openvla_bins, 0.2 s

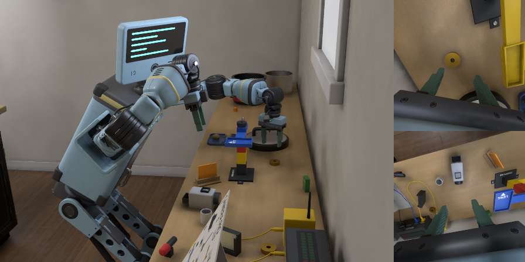R 14 -22 1503, 24 93 29, 16 -33 93, 52. L 325 49 1933, 3 94 33, -78 -19 60, 64. Base. Camera 792, -3 -94 -33

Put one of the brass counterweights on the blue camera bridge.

116 141 113 128 128 128 120 136 146 127 128 128 128 149 128 128 128
